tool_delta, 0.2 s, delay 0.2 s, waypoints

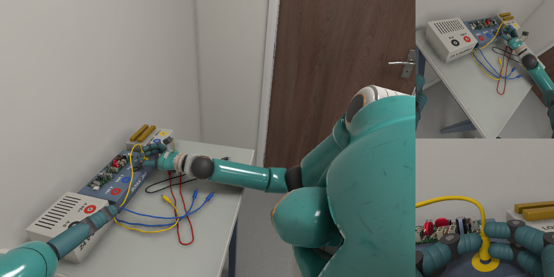R -241 497 749, -90 3 44, 44 -1 90, 3, tips 0 -11 130, 12 7 131, -12 10 131. L -200 295 223, -9 59 80, 81 -43 41, 126, tips 0 75 145, 12 -74 147, -12 -74 147. Base. Camera 574, -2 51 86, 100 3 0

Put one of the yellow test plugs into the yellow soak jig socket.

R485501500500498500497t500523481i500482486m500479486 L502500500500500500500 B499500500
